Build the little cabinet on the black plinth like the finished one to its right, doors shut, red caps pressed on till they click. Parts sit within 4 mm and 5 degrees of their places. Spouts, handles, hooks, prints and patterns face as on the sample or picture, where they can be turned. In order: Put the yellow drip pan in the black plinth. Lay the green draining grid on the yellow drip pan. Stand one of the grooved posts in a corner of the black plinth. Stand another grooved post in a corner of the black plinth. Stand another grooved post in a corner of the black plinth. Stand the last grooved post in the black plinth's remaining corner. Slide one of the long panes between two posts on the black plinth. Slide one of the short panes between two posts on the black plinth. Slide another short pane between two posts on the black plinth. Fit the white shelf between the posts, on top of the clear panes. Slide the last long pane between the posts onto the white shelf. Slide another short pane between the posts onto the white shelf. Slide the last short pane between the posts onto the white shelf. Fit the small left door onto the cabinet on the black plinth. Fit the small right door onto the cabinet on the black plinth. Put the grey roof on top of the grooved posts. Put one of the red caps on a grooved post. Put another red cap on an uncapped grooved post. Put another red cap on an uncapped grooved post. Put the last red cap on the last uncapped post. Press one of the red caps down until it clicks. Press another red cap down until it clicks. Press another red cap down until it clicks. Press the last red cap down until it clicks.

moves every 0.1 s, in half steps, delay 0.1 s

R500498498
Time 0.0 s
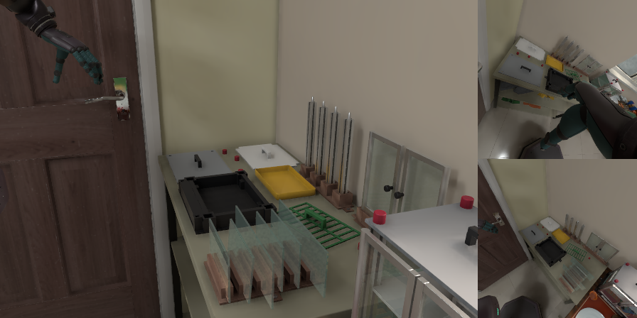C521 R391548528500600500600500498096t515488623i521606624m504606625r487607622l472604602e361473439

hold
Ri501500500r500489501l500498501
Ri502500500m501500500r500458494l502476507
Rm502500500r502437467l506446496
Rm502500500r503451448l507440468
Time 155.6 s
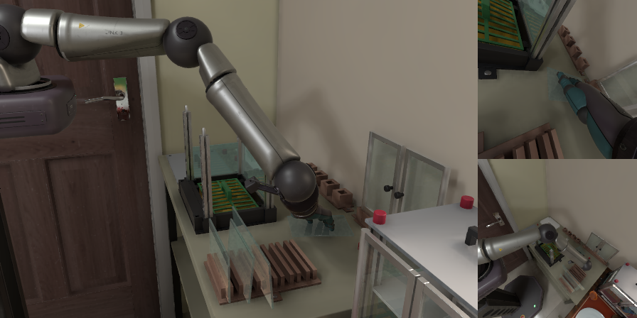C521 R535629450501600502549498587024t556604574i526634607m505653603r485636607l466609599e474518463

R470504497496554504500i495499501m499503496r499496503
R472504499496554504500i495503497m500503496r498498501
R472504501496554504500r498499500
R474504502496554502500i498503497m500503496
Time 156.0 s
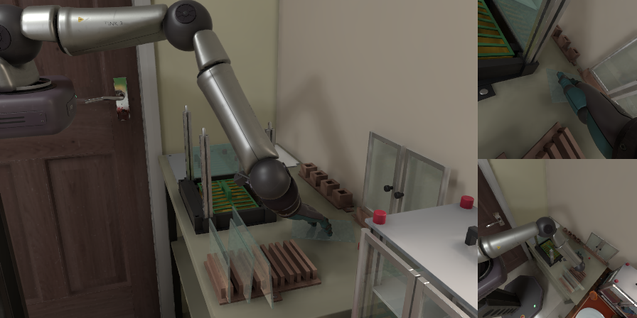C521 R531629449501600501571498570025t556604574i524635606m504653603r483636606l466609599e474510466

R476502506496554502500i501503497m500503496r501497503
R477502508498552502500i503503497m500503496r502495504
R479500510498550502500i505503497r503494505
R481500512498548502500i505502498r503494505
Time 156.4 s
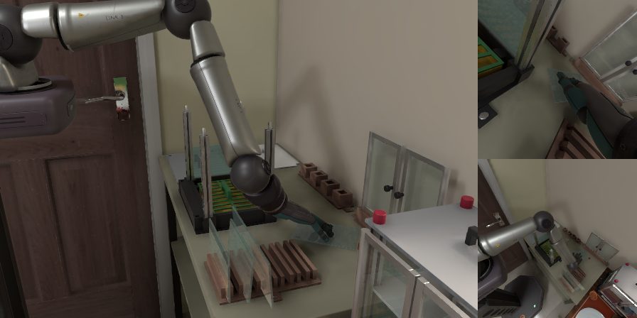C521 R528629450501600500588499547028t556604574i524638603m504655601r483638604l466609599e473505470

R483500508498540502500i501498502r502495504
R484502506498530504500i498496504r499496504
R488502503i497496504r496497504
R492502501500510502500i498496504r493497504
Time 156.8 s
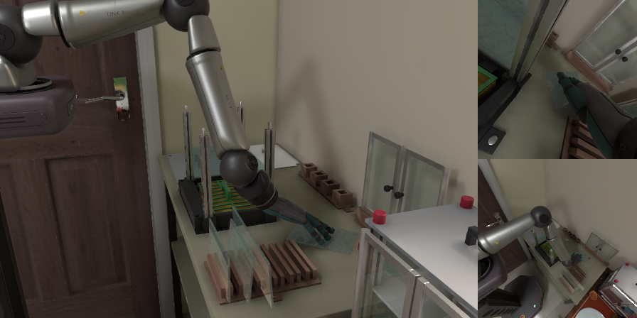C521 R526629452501600500597499526027t556604574i527638604m504655600r487637605l466609599e472502475

Ri497494505r493495504
Ri497495505r493501499
Rr493502497
Ri500495504r495503497
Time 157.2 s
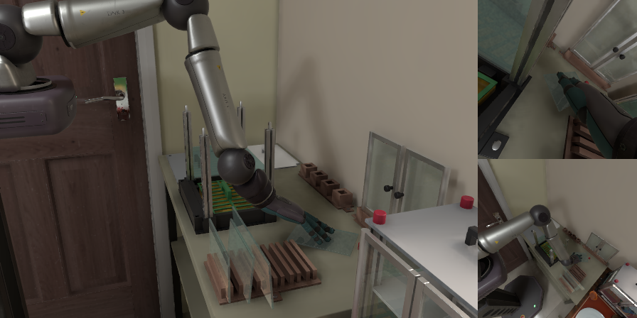C521 R526629452501600500597499523026t556604574i524635606m504655600r482637606l466609599e472501476

R496498498i501496503r500503497
R496490498i502497503r505504496
R498482498498498504500i502495504r505503496
R501476494500492502500i502494505r503503497
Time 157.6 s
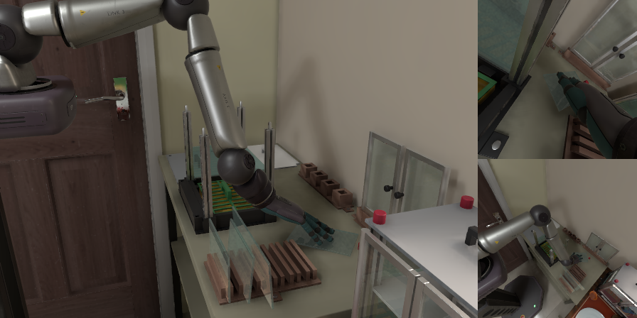C521 R526629452501600500598499522026t556604574i525636606m504656600r480641602l466609599e472501476

R511478485500484502500i501497502
R522486474500474500500i499501499
R533492467500464500500i499503498r500500499
R538496458500458500500i499503498r500499501
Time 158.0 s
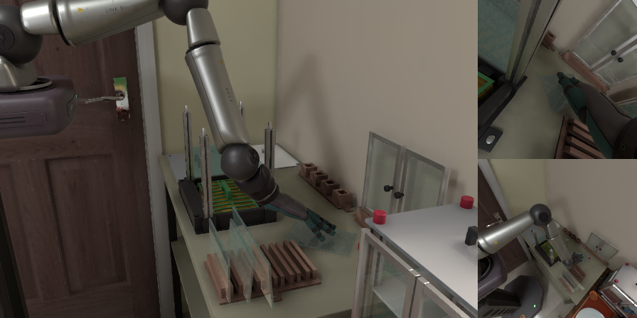C521 R527626450500600500596500529024t556604574i526631609m504656600r483644600l466609599e472499473

R540498456500454500500r500497503
R538498454500452500500i499501499r500495504
R538498456500454500500i500502498r500497503
R534498459500458500500i500502498r500497503
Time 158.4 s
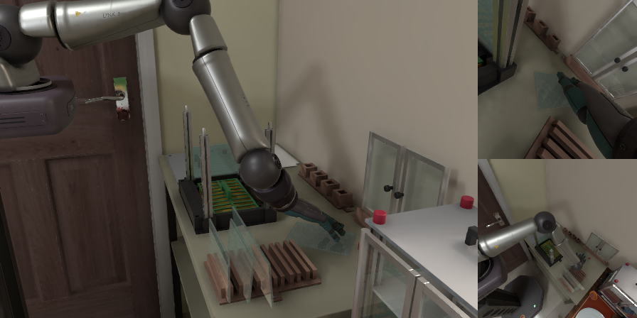C521 R534626444500600500586500551026t556604574i525634607m504656600r484640603l466609599e474504464

R529502465500464502500r500497502
R520508476500474500500i500503497r500498501
R511516485500484500500r500499500
R503522494
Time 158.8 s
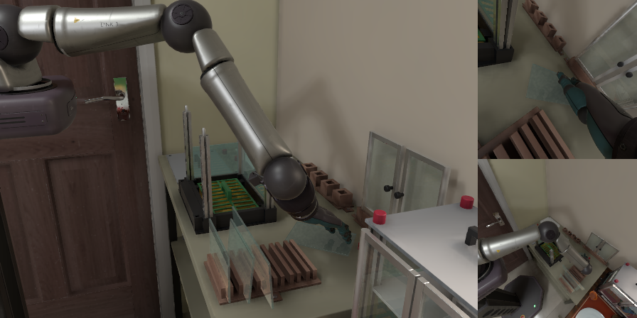C521 R539626438499600500573501568026t556604574i525634607m504656600r484636606l466609599e474512457

R496522498
R482514506500506500500
R469508509500512500500i501503497r500500501
R459506512500518500500i501503497r501498503
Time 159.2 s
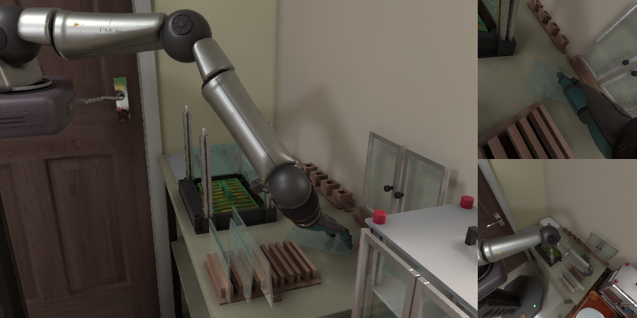C521 R539629437500600500572500570027t556604574i524636606m504656600r483637605l466609599e474515455

R455504510498524500500i503503497
R456502502498532502500i504503497r502494505
R461500494498540502500i504502497r502494505
R465502487498546502500i501499501r501495504
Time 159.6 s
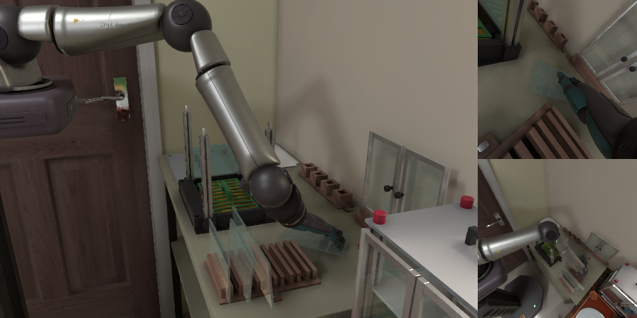C521 R534629439501600500579499561028t556604574i526639602m504656600r484638605l466609599e474510458

R470502485498548502500i498498502r499495504
R472502485498550502500i497499501r497496503
R474502484500550502500i496500500r495496503
R474502478500550504500r494496503e498484520
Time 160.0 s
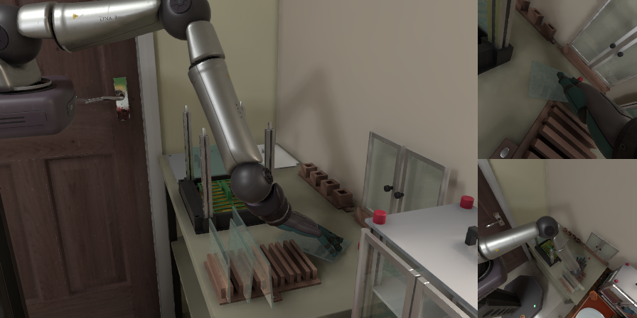C521 R530629437501600500592499540027t556604574i526637604m504656600r485637606l466609599e474504459

R477502470500548504500i498500500e500492516
R480502464498542504500i498500500r497496503e499494512
R486502457498534502500r500496503
R493502452498526502500r502496503
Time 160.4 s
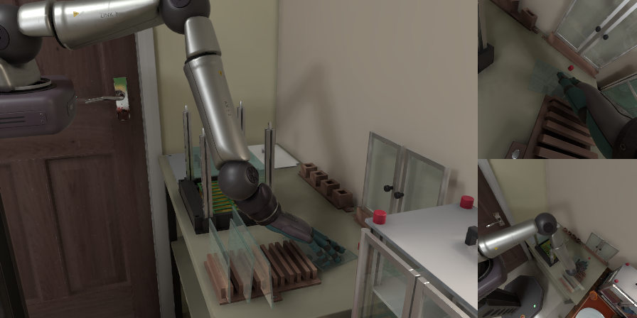C521 R527629433501600500599499516028t556604574i523638604m504656600r481637606l466609599e474502462

R499502450500520502500r504495504
R505502451500516502500r504495504
R508504455
R508504459500508504500r497497503
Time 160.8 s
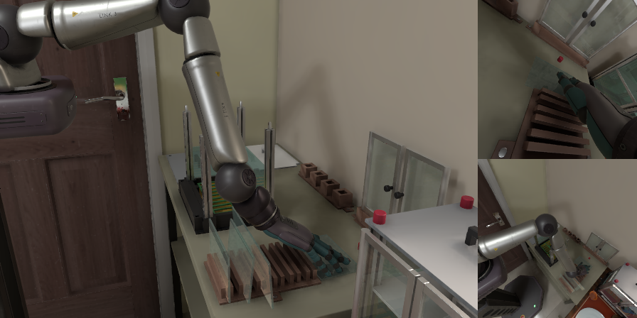C521 R527629426501600500600499504028t556604574i522638604m504656600r487635606l466609599e474502459

R505504465500508504500r493498502
Rr493498502
Rr493498502
R495502494r493497502
